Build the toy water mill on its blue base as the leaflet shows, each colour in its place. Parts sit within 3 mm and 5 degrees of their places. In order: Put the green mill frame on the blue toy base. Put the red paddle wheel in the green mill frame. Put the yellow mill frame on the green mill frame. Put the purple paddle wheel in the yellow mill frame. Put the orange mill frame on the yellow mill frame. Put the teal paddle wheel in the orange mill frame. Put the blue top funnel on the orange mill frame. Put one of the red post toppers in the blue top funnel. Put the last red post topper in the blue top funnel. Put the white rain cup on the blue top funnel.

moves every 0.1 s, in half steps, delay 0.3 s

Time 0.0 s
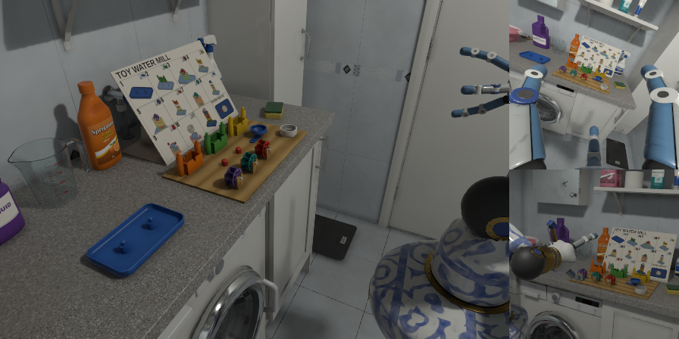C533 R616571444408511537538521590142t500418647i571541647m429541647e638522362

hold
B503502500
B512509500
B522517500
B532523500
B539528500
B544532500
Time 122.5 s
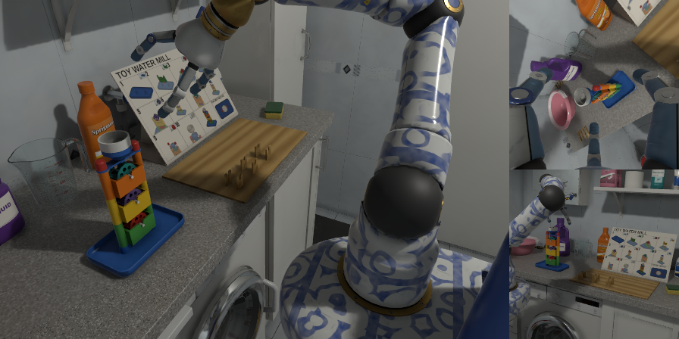C533 R460556413433571521567570478127t500427647i561535646m439535647e578530418

hold
hold
hold
hold
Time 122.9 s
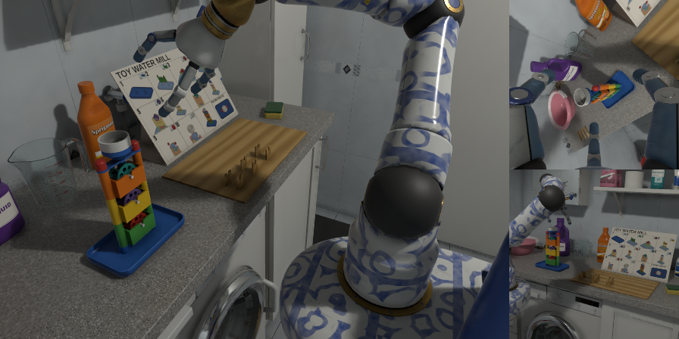C533 R460556413433571521568570478125t500430647i561535646m439535647e578530418

hold
hold
hold
hold
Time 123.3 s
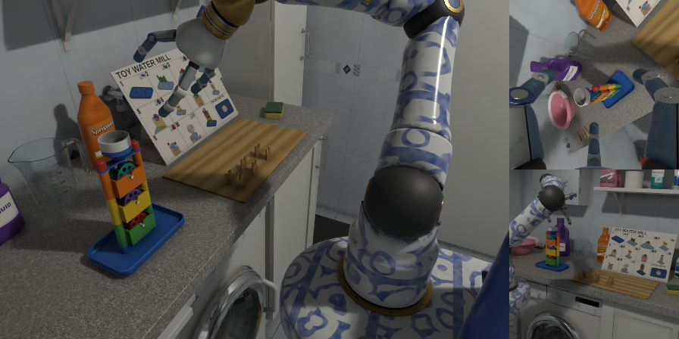C533 R460556413433571521568570478125t500430647i561535646m439535647e578530418

done
